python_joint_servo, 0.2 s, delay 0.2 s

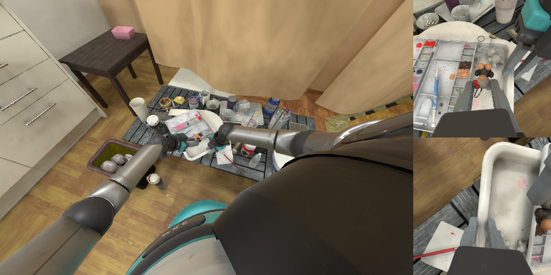R joints 16 41 -51 82 44 -48 -64, 370 -199 88, 25 19 -95, 96 6 27, 15. L joints 33 6 -62 59 62 -37 -46, 419 -137 152, 20 -65 -73, -96 -27 -2, 26. Torso joints 13. Head -27 57. Camera 72 -31 749, 48 -24 -84, -45 -89 0
right.servo_j([0.283, 0.710, -0.886, 1.425, 0.773, -0.830, -1.118])
right.gripper.move(0.015)
left.servo_j([0.573, 0.103, -1.085, 1.029, 1.084, -0.653, -0.794])
left.gripper.move(0.026)
torso.move(0.013)
head.move(-0.468, 1.001)

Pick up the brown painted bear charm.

right.servo_j([0.382, 0.642, -0.893, 1.269, 0.844, -0.837, -1.217])
right.gripper.move(0.011)
left.servo_j([0.616, 0.095, -1.069, 1.007, 1.107, -0.671, -0.824])
left.gripper.move(0.020)
